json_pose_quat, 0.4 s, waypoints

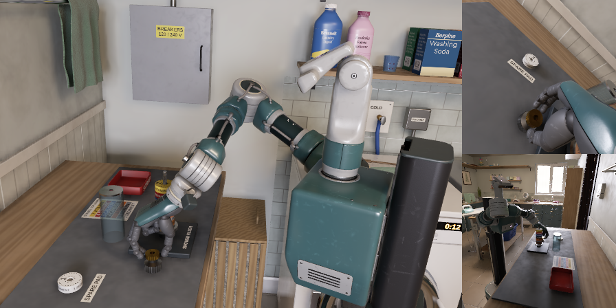R 411 135 53, -1 1 -100, 87 48 -1, 36, tips 15 22 124, 24 73 126, 6 72 125, -10 42 57, -22 41 51. Base. Camera -74 754 580, 41 -84 -34, -89 -45 5
{"arm": {"position": [0.411, 0.135, 0.053], "rotation": [0.006, -0.507, -0.862, 0.000], "gripper": 0.036, "thumb": [0.015, 0.022, 0.124], "index": [0.024, 0.073, 0.126], "middle": [0.006, 0.072, 0.125], "ring": [-0.010, 0.042, 0.057], "little": [-0.022, 0.041, 0.051]}, "base": [0.000, 0.000, 0.000]}

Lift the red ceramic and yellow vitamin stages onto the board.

{"arm": {"position": [0.411, 0.135, 0.054], "gripper": 0.061, "thumb": [0.015, 0.009, 0.124], "index": [0.024, 0.084, 0.126], "middle": [0.006, 0.085, 0.125], "ring": [-0.010, 0.039, 0.064], "little": [-0.021, 0.040, 0.056]}}
